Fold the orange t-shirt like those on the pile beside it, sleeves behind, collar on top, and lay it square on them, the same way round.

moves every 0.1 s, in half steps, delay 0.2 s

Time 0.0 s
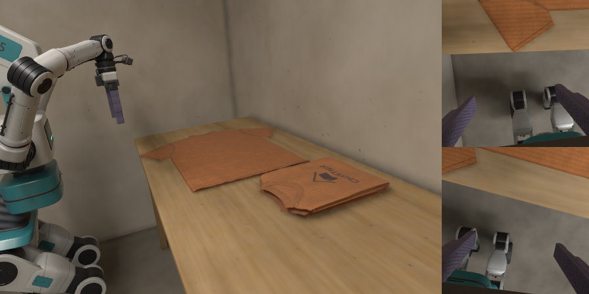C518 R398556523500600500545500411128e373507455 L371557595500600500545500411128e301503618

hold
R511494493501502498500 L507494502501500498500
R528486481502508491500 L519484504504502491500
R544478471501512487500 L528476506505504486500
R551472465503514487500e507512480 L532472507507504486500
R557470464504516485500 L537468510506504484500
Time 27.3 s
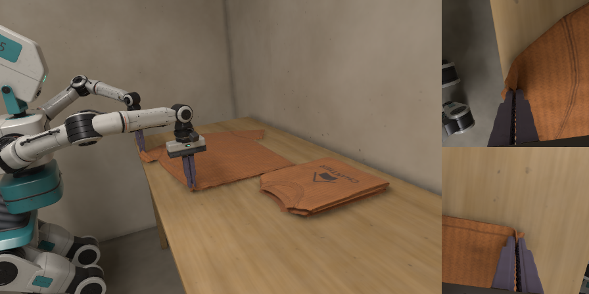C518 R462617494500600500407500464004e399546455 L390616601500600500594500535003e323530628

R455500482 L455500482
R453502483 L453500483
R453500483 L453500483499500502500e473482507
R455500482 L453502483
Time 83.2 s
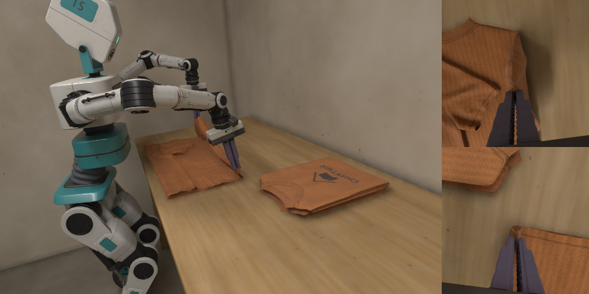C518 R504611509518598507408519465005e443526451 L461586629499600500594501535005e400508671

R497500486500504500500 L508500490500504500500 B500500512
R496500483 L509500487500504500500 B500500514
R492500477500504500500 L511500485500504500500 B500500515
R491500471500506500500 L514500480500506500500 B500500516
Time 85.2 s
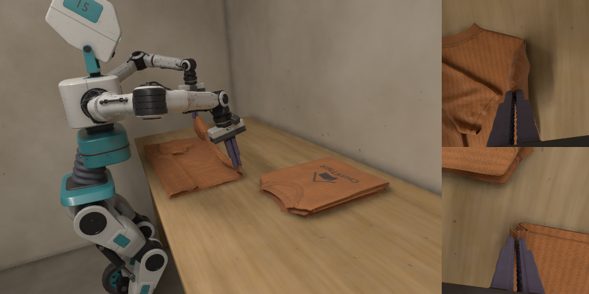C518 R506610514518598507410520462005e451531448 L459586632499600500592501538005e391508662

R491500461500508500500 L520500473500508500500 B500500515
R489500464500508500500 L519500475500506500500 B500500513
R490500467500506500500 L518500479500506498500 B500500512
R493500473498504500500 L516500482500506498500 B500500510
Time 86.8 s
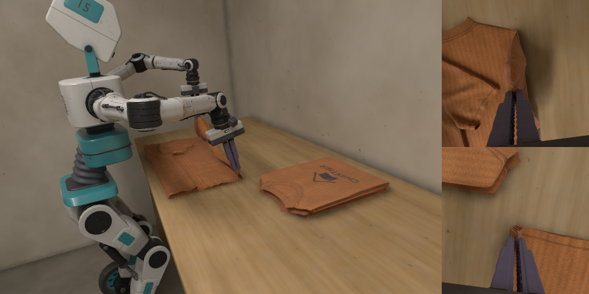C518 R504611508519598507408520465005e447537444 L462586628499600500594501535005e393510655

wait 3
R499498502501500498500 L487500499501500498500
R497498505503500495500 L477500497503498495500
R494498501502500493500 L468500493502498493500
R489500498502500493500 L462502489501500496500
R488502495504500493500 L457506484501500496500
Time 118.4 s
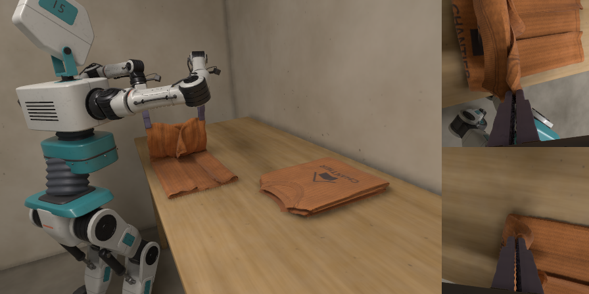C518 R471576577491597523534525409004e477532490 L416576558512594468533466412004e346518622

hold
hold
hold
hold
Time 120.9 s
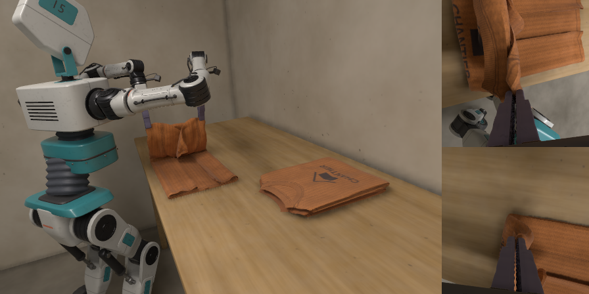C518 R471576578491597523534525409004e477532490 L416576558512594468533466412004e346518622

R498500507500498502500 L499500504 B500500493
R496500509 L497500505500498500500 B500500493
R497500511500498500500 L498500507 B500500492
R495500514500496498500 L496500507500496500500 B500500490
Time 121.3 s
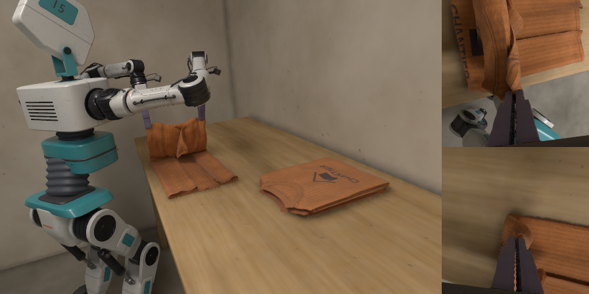C518 R472576577491597524533525409004e477532489 L416576558511594468532466411004e347518623

R495500514 L496500509 B500500489
R494500516502496500500 L496500509500496500500 B500500488
R492498518502496501500 L496500509498496500500 B500500488
R493498520500496500500 L495500512498496500500e488492509 B500500487
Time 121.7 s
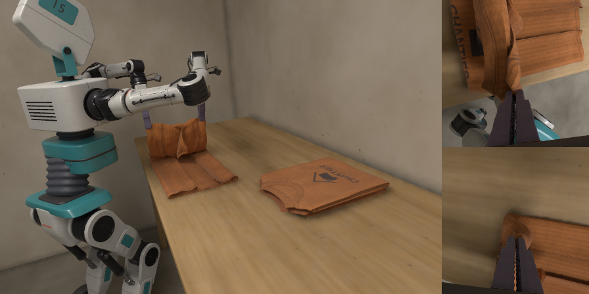C518 R472576576491597523533525409004e476531488 L416576557511594468532467411004e349517624

R492500525500496500500 L495500514500496500500e488492509 B500500486
R492502525500494500500 L495498514500494500500 B500500484
R492500525502494500500 L495500512500494500500 B500500483
R490498527502494500500 L493500514500494500500 B500500483
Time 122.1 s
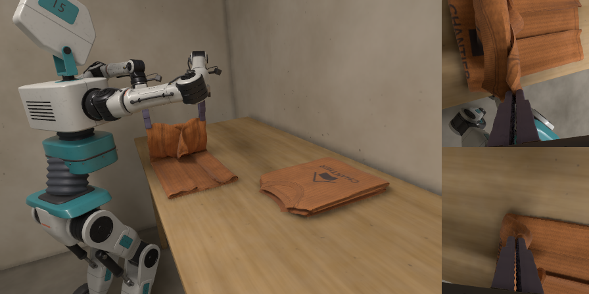C518 R472576575491597524532525409004e476529487 L416576557511594468531466411004e350516625

R489498530500494500500 L492500516500494500500 B500500483
R489500531500494500500 L492500518500494500500 B500500482
R489500531502494500500e503484530 L494500518498494500500 B500500480
R487500532502492500500 L494500518498494500500 B500500480
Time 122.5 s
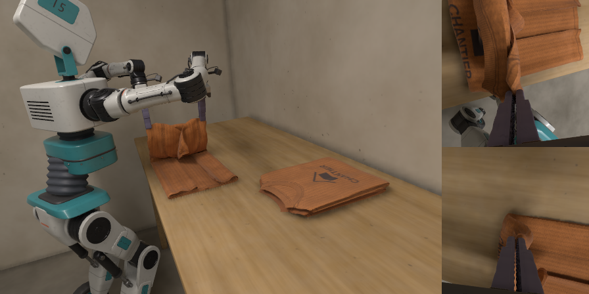C518 R473576574491597524532525409004e475528485 L416576556511594468531466411004e353516627

R487500532500492500500 L492500518500492500500 B500500479
R486500536500492500500 L490500519500492500500 B500500479
R487500538502492500500 L491498521500492500500 B500500478
R487500538502492500500 L491500521500492500500 B500500478
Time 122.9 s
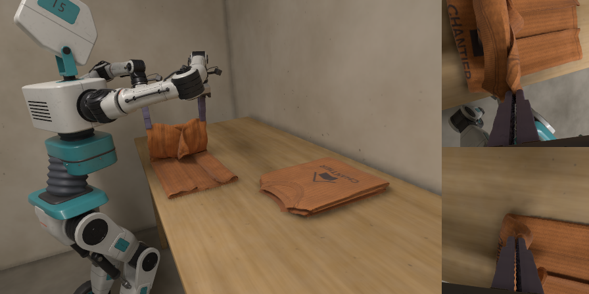C518 R473576573492597524531525408004e473525484 L417576556510594468530466411004e356516630

R487500538500492500500 L491500523500492500500 B500500477
R485500541500492500500 L491500523500492500500 B500500477
R485500541502490500500 L492500525500490500500 B500500476
R485500541502490500500 L491500523500490500500 B500500476
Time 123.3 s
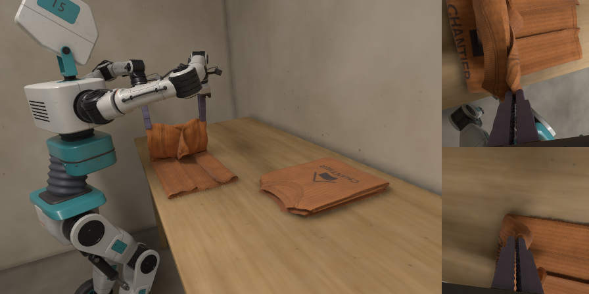C518 R473576573492597524531525408004e471524484 L417576555510594468529466411004e359516632

R485498541500492502500 L491500523500490500500 B500500476
R484498543500492500500 L489500523500492500500 B500500476
R484500545500490500500 L490500525498492500500 B500500475
R484500545502490500500 L490500525498490500500 B500500475
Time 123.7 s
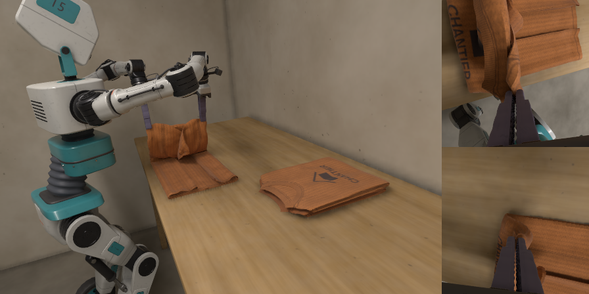C518 R473576573492597524531525408004e469523483 L417576555510594468530466411004e362515635

R484500543502490500500e500490541 L490500525500490500500e477492516 B500500475
R484500543502490500500 L489500523500490500500e477490516 B500500475
R484498545500490500500 L490498525500490500500 B500500475
R484500545500490500500 L490500525500490500500 B500500475
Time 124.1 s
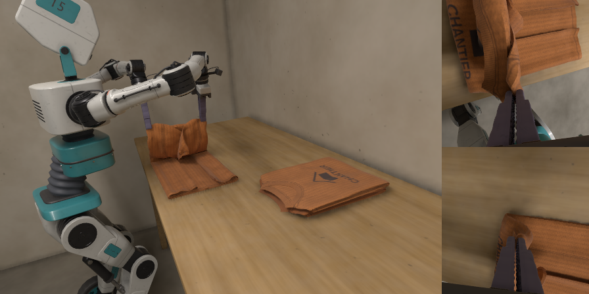C518 R473576572491597524531525408004e466521483 L417576555510594468529466411004e365515638

R484500545500492500500 L490500525500492500500 B500500475
R484500545502492500500 L490500525500492500500 B500500475
R484500545502490500500 L492500525500490500500 B500500476
R484500545502490500500 L492500525500490500500 B500500476
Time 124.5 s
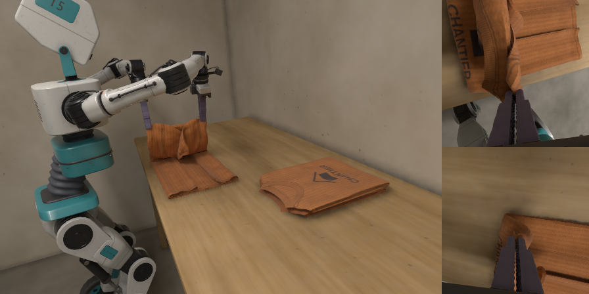C518 R473576572491597523530525408004e463520484 L417576555510594468529466410004e369514640

R484500545500490500500 L490500525500490500500 B500500476
R484500543500490500500 L490500525500490500500 B500500476
R484500543502490500500 L490500525500490500500 B500500476
R485500541502492500500 L491500523500492502500 B500500477
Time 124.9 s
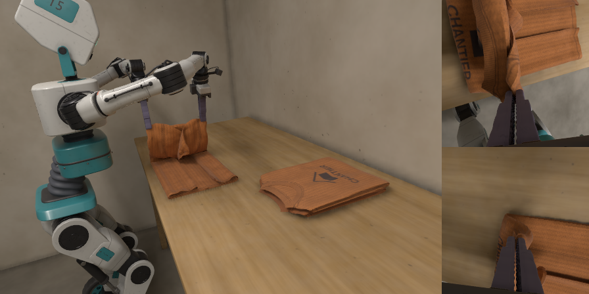C518 R473576573492597524530525408004e460520485 L417576555511594468529466410004e373514642

R485500541500492500500 L491500523500492502500 B500500478
R486500543500490500500 L489500523498490500500 B500500478
R486500543500490500500 L489498523498490499500 B500500478
R485500539502492500500 L491498521500492500500 B500500479
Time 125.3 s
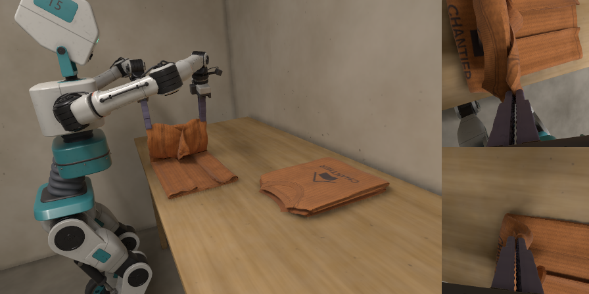C518 R473576573491597524530525408004e456520486 L417576555510594468529467410004e376514644

R487498538502492500500 L493500520500492500500e479494513 B500500480
R487498538500492500500 L493502520500492500500 B500500481
R486500536500492500500 L491500523500492500500 B500500482
R488500536500492500500 L491500521500492500500 B500500482
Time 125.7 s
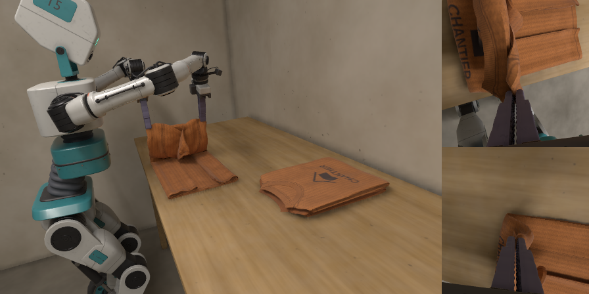C518 R473576573491597524531526408004e453521487 L417576555511594468530466411004e379514646

R490500533502494500500 L492500518500494500500 B500500482
R489500531502494500500 L494500518500494500500 B500500483
R489500530500494500500 L494500518500494500500 B500500485
R487500532500492500500 L494500516500494500500 B500500486
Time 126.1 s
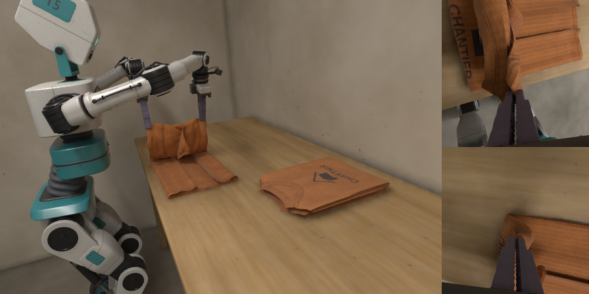C518 R473576574491597524531525409004e449521489 L417576556511594468530466411004e381514647

R489500530500494498500 L492500516500494500500 B500500486
R492500525500494500500 L493498514500494500500 B500500487
R492500525502494500500 L495498514498494500500 B500500488
R492500525502496500500 L495500514498494500500 B500500489
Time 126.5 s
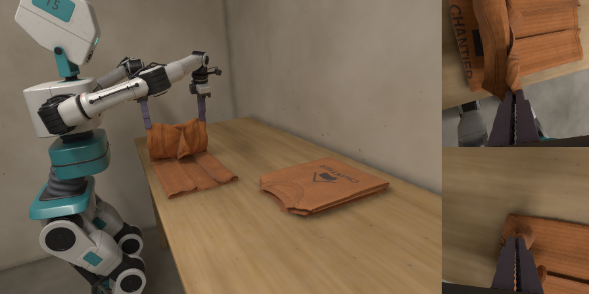C518 R472576575491597524532525409004e446521492 L416576557511594468530466411004e383514648

R493500522500496500500 L495502512500496500500 B500500490
R493500520500496500500 L496500509500496500500 B500500491
R494500518500496500500 L496500509500496500500 B500500492
R494500516500496500500 L496500509500496500500 B500500493
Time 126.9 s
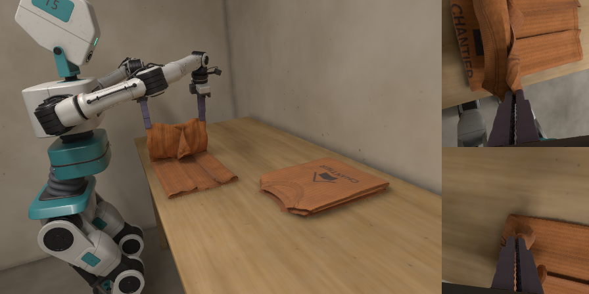C518 R472576575491597524532525409004e443521494 L416576557511594468531466411004e384515650

R495500514 L496500509 B500500495
R495500514502498500500 L498500507500498500500 B500500496
R497500511502498500500 L497498505500498500500 B500500496
R498500507500498500500 L499500504500498500500
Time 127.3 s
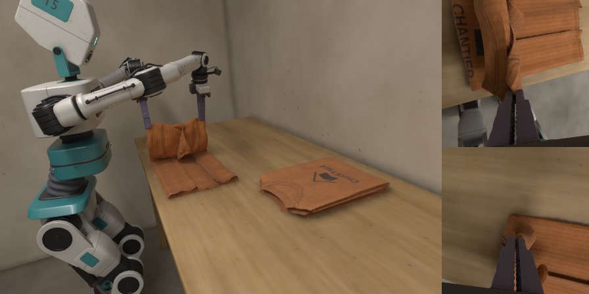C518 R472576576491597523533525409004e442522496 L416576557511594468532466411004e385515650

R498498507500498500500 L499500504
R498498507 L497500503498498500500
R499500504
L500500500
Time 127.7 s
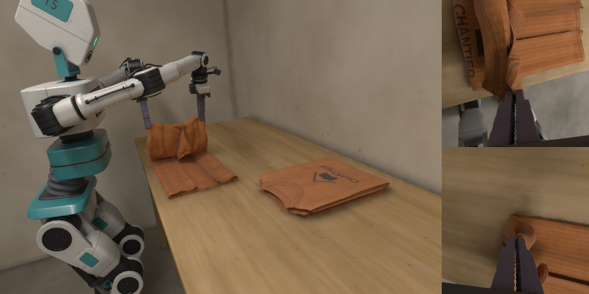C518 R472576577490597524534526409004e441522497 L416576558511594468532466411004e385515651

hold
hold
hold
hold
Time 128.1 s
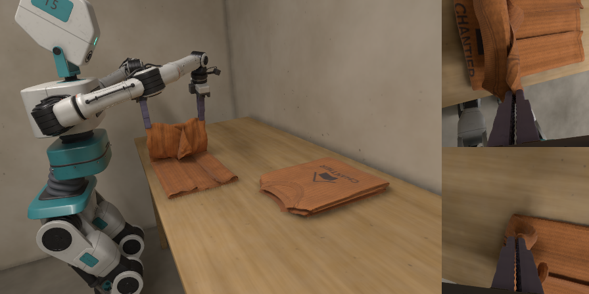C518 R471576578491597524534526409004e441522497 L416576558511594468533466412004e384516651

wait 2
R500498498 L499498496
R500494482 L500496482498500499500
R499490463502500500500 L500492465496500499500
R501490454 L501490452496500499500
R501492452502500501500 L502492450495500497500
R503494452 L505494452493500498500
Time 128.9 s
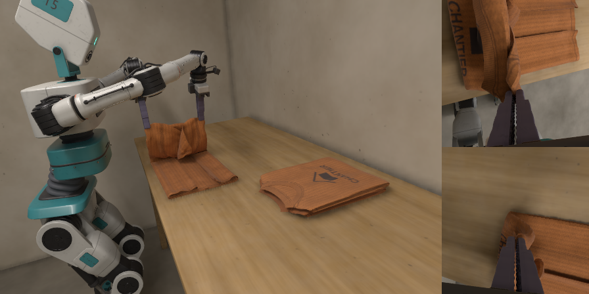C518 R471575572491597524534526410004e442521492 L416575553512593466533464413004e387515649

R507496451 L507496451493500498500
R511498452502498501500 L511498450493500498500e526486465
R513500452 L513500450493500498500e526488465
R516506449502500501500 L517506451493500498500
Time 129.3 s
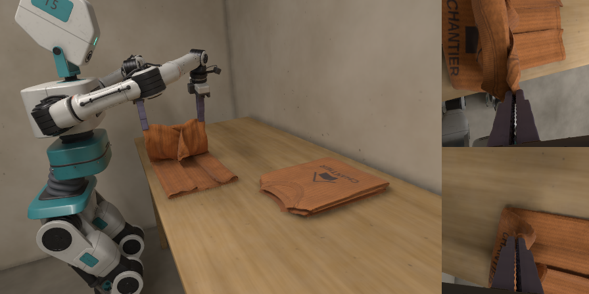C518 R472574562491596525534527410004e444521480 L417574542514592463532461414004e393513642

R520512448 L519512450493500498500
R522518447502500501500 L520516448493500498500
R520522448502500501500 L520522448493500498500
R521528450502500501500 L522526447493500498500
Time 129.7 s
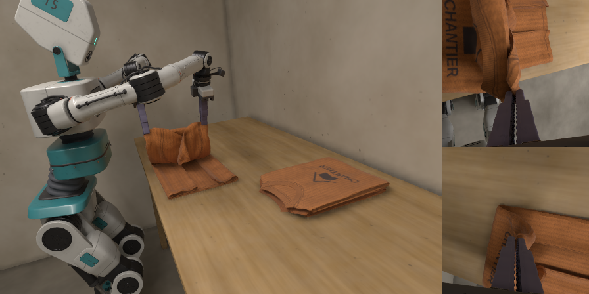C518 R476575551490596527534529410004e445523470 L421575531515590460532457416004e400511634

R521530452502500501500 L521528450493500498500
R522530454 L520530454495500497500
R522530456 L522530456495500497500
R523534457502500500500 L523534457493500498500e519514469
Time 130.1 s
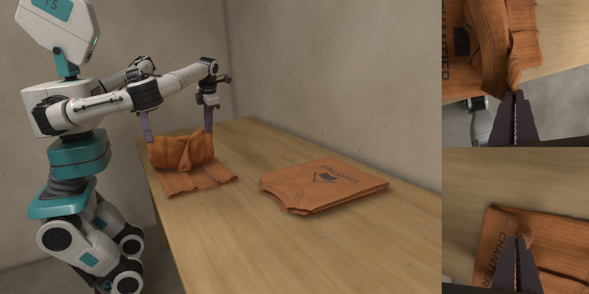C518 R480580541489595529534531411004e445527461 L425580521516589456531454417004e407514625

R523538459 L524536461493500498500e517516469
R524540461 L524538463493500498500e518524471
R525540465 L522538464e520532471
R523540466 L521540466495500497500e517530469
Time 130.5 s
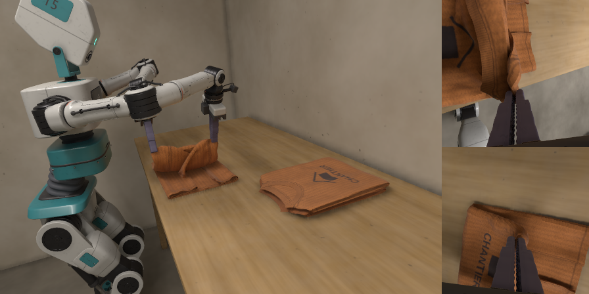C518 R485588532489595530534532411004e444531454 L430588512517587453530450419004e412518618

R521538466502500501500 L521538466493500498500
R519536469 L517536469493500498500
R518536471 L517536469495500497500
R516536471 L516536471495498497500
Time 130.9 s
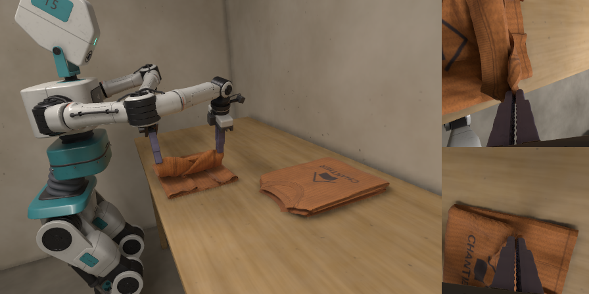C518 R490598523488594531533533412004e444536451 L435598504518584450530446421004e415524611

R514536472502500500500 L514536472
R512536474 L513534476496500499500
R511532479 L511530479496500499500
R507518488 L507518486496500499500
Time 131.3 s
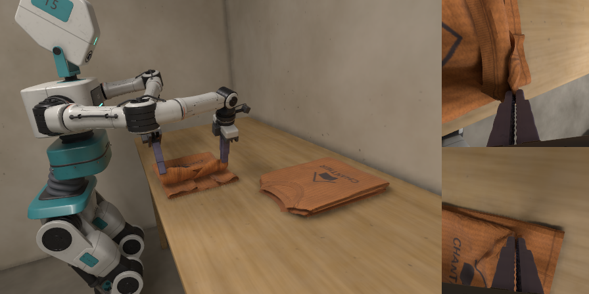C518 R494606517488594532533534412004e443540449 L438606497520583448529444422004e418531606

R503506495
hold
hold
L500500500
hold
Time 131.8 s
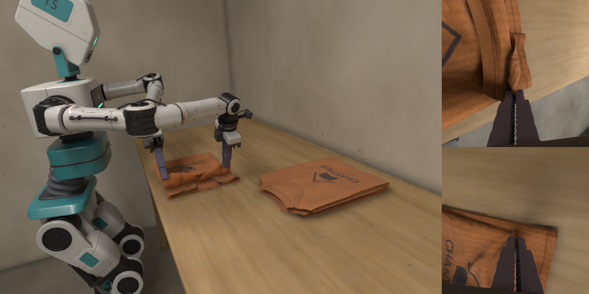C518 R495609515488594532533534412004e443542448 L440609495520582446529442424004e419534604

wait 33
R500500500502500501518 L500500500500500500518
R502502500 L501502498504500501500
R503502497500502500530 L501504498509500502530
R503502497496502499500 L501504496509500502500
R503500495493500498535 L501502496507500502537
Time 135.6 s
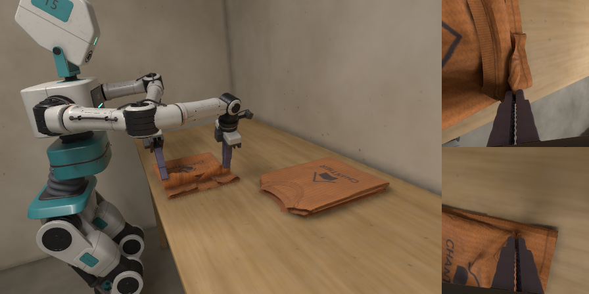C518 R495609514488594532533535412004e443542448 L440609495520583447529444423004e419534603

R501500496491500496500 L503498497507500502500
R501498496491500496500e503482505 L503498495505500503500
R502496493491500496500 L504498491
R505496488489500497500 L503498489
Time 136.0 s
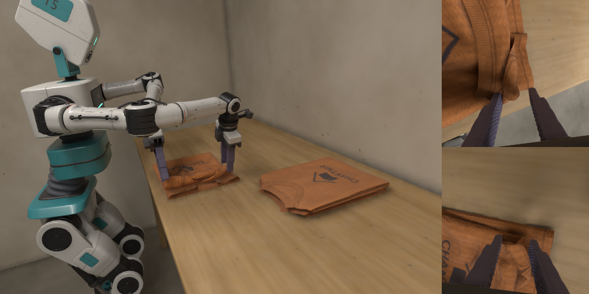C518 R496609514489595528533530411044e443541449 L440610494518586452530449419044e419532599

R506498482489500497500 L506496484
R507498480491500496500 L507498480
R509498477491500496500 L508498475
R510498475491500496500 L508496475
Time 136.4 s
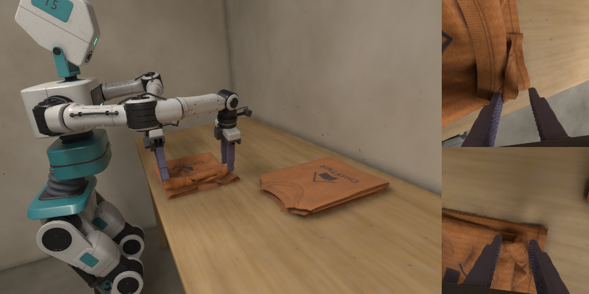C518 R496609512492597522534523409044e444538450 L441609492517587453531450419044e419533596

R508492475491500496500 L509492477
R507486478489500497500 L507488480
R506476484489500497500 L506478484
R504468491491500496500 L505466488
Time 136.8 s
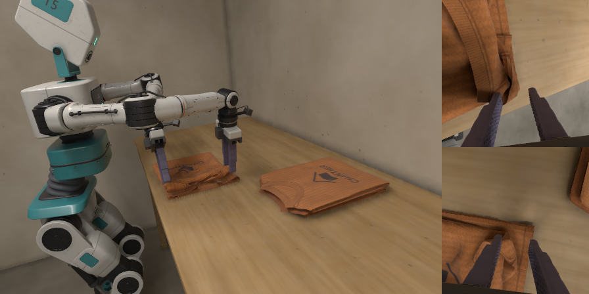C518 R498608506495599514534515407044e443537450 L443608487517587453531450419044e420533591

R501460498491500496500 L503458497
R499460502491500496500 L499460502
R499474502 L499474504
R500492500498500500500
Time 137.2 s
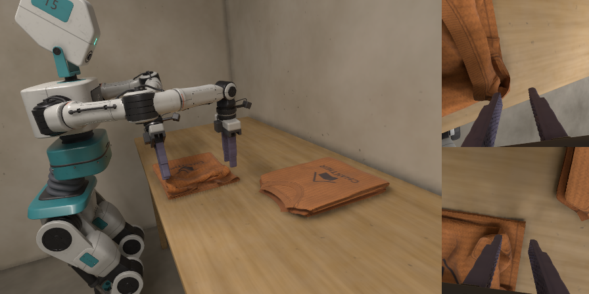C518 R499603504497600508535508407044e443532451 L444603484517587453531450419044e419530589

hold
hold
hold
hold
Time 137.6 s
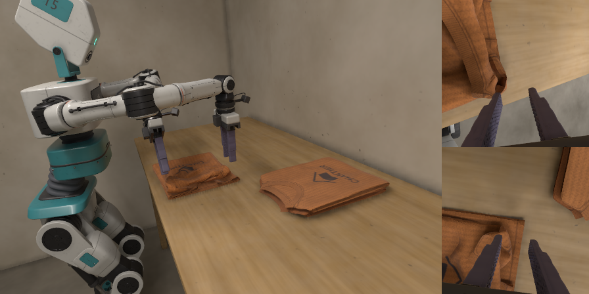C518 R499598504499600504535504406044e444530452 L444598485518587453531450419044e419529590

R500500500
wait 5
R499498502498510500540 L494496518503494503540
R495494505498518500540 L487492538506486509540
R494492508498522499540 L485488549507484511540
R493494506496524499540 L486488551507484511540
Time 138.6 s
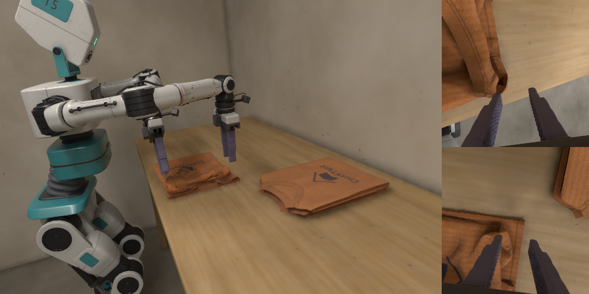C518 R499598504498600504534504406044e444530452 L443598485517587453531450419044e419528590

R491496506496524499540 L486492553507482513524e493474531
R490496509498526500500 L486494553507480513500
R488496509498526500500 L486496553507480513500
R486498512498526500500 L488498554507478513500
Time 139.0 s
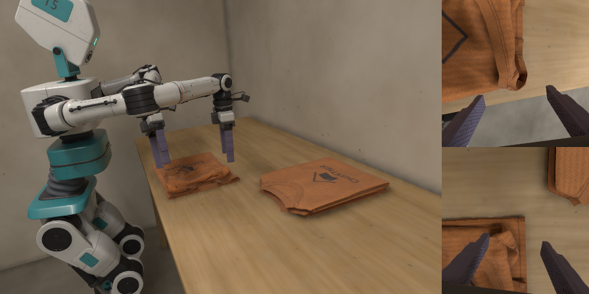C518 R498597505499600501517501401084e444529453 L440596495516590460544457421100e418523597

R484500512498528500500 L490498554507476513500
R480500513500530500500 L491500556507474511500
R477502514500530500500 L491500556505472511500
R473502515500530500500 L493500557505472511500
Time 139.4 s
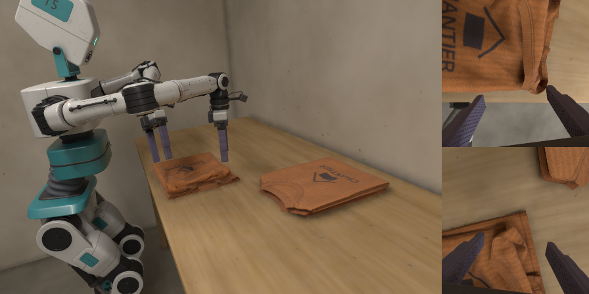C518 R495596508499600500494500400100e444528453 L437595509513594468563467430099e416520604

R469504516500530500500 L496500559507472511500
R467504516500532500500 L496500559507472511500
R467504516500532500500 L495500557505472511500
R465506517500532500500 L495502557505472511500
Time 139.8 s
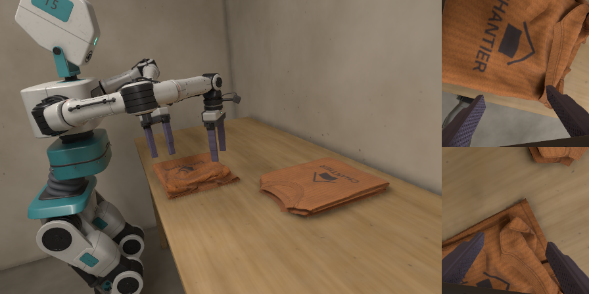C518 R489597511500600500472500404100e443528452 L436595521512596474579475444099e414518612

R463506517500532500500 L498502558507472511500
R463506515500532502500e497492495 L497500556507472511500
R464506515502532501500 L497500554507470511500
R464506515500530500500 L496500552507470511500e483486525
